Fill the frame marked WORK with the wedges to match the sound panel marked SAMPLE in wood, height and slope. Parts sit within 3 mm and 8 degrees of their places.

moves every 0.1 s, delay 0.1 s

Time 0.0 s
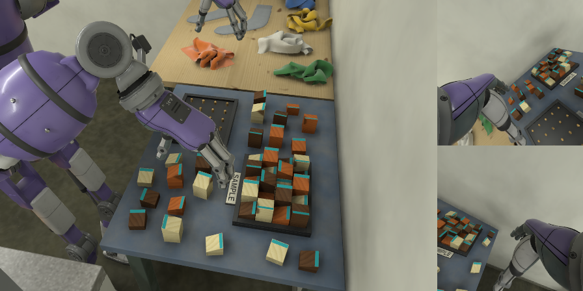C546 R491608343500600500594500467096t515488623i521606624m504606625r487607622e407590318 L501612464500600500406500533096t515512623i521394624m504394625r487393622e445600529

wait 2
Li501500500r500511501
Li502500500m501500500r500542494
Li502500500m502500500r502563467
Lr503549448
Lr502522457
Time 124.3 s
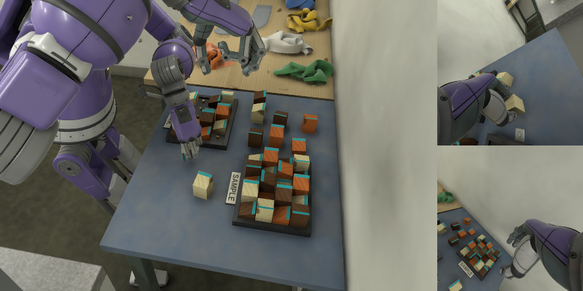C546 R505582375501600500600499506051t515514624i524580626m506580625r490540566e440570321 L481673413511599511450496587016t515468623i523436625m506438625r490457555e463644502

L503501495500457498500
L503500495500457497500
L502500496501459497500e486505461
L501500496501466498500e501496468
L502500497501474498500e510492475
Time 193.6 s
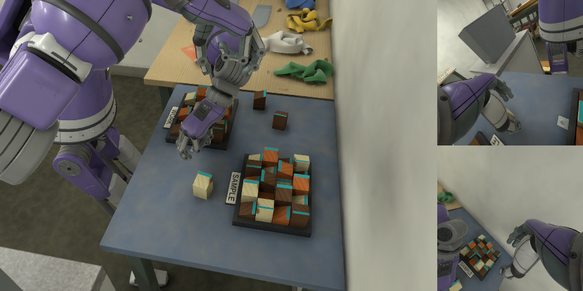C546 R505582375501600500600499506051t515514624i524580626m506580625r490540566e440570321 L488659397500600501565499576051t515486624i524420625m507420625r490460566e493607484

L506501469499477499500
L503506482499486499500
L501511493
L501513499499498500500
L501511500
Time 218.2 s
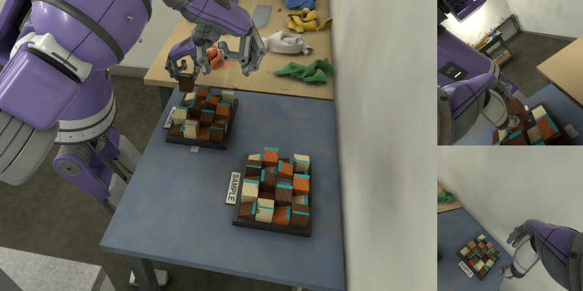C546 R505582375501600500600499506051t515514624i524580626m506580625r490540566e440570321 L476652468500600500598500482033t515478624i523430625m506429625r490457556e490589529

L500522500t502478494i499512497m500510497
L500513500
L500505500
L500502500
hold
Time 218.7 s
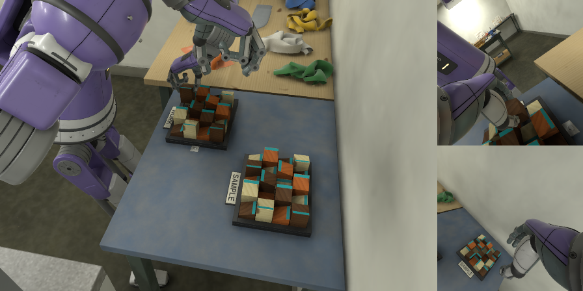C546 R505582375501600500600499506051t515514624i524580626m506580625r490540566e440570321 L476661468500600500598500482033t515478624i524430625m506429625r490457556e489593529

hold
hold
L500501500501500500500
L500502500
L500504500
L500505500
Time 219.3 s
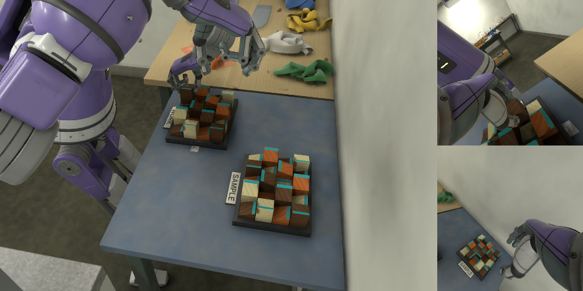C546 R505582375501600500600499506051t515514624i524580626m506580625r490540566e440570321 L476662468500600501598500482033t515478624i524430625m506429625r490457556e490593528

L500506500
L500506500
L500506500
L499505500
L499505500
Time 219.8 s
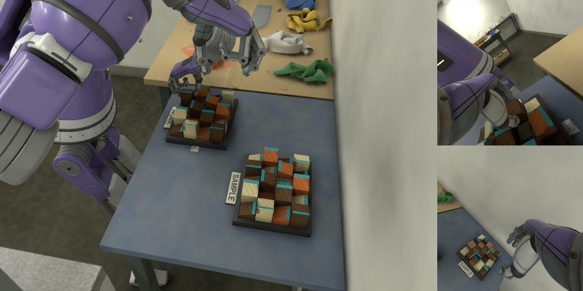C546 R505582375501600500600499506051t515514624i524580626m506580625r490540566e440570321 L476665468500600501598500482033t515478624i524430625m506429625r490457556e489595528

L500506500
L500506500
L500506500
L500505500
L500505500
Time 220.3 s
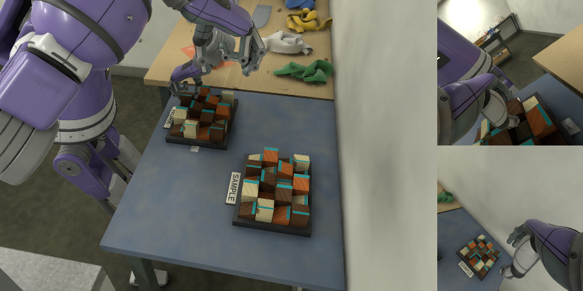C546 R505582375501600500600499506051t515514624i524580626m506580625r490540566e440570321 L476668468500600501598501482033t515478624i524430625m506429625r490457556e489597527

L500506500
L500506500
hold
L500501500
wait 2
L500500500t501488498i499506499m500505499
L500499500t500499500i500501500m500501500
Lt500501500i500499500m500499500
L501499500t500501500i500498500m500498500
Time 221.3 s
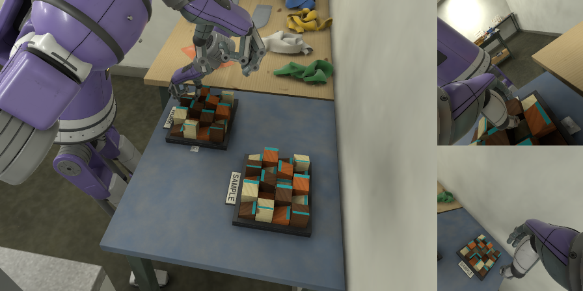C546 R505582375501600500600499506051t515514624i524580626m506580625r490540566e440570321 L476670468500600501598501482035t515479625i524429626m506429626r490457556e489598527

L500497500t500501500i500498500m500498500
L500492500t500502500i500498500m500498500
L500486500t500504500i500496500m500496500r500501503
L499480500t500501500i500498500m500498500r500501505
L496471502t500506500i500494500m500494500r500501505
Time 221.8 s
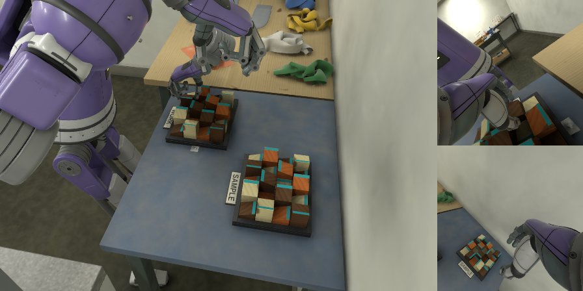C546 R505582375501600500600499506051t515514624i524580626m506580625r490540566e440570321 L476665468500600501598500482043t515483625i524425626m507425626r490458557e489595528

L491463505t500508500i500491500m500491500r500501505
L479461510r500501505
L468465515r500501504
L471479514
L480491510
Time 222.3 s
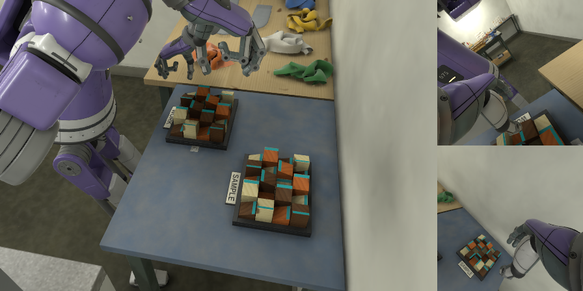C546 R505582375501600500600499506051t515514624i524580626m506580625r490540566e440570321 L466647473500600501598500482060t515490625i524416626m507415626r490460565e486586536

L491499504
hold
hold
hold
hold
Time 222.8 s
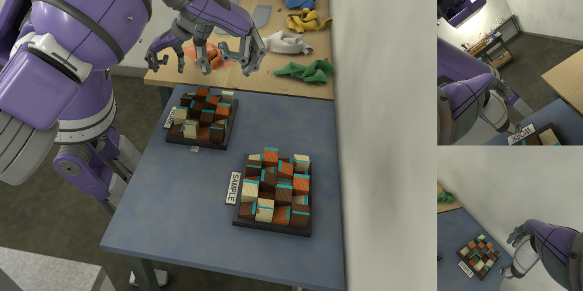C546 R505582375501600500600499506051t515514624i524580626m506580625r490540566e440570321 L462647475500600501598500482060t515491625i524416626m507415626r490460566e485586537

hold
hold
hold
hold
hold
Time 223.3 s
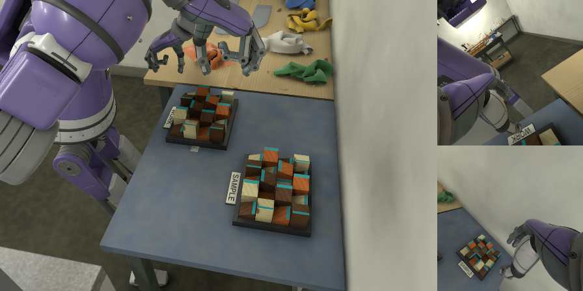C546 R505582375501600500600499506051t515514624i524580626m506580625r490540566e440570321 L462647475500600501598500482060t515491625i524416626m507415626r490460566e485586537

hold
hold
hold
hold
hold
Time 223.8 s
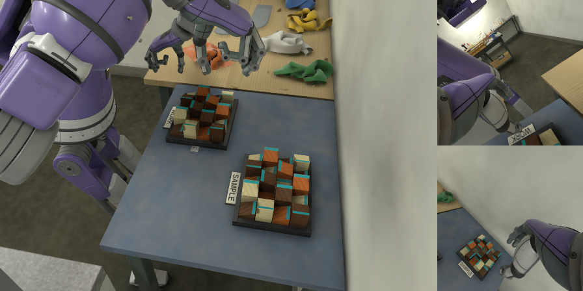C546 R505582375501600500600499506051t515514624i524580626m506580625r490540566e440570321 L462647475500600501598500482060t515491625i524416626m507415626r490460566e485586537

done
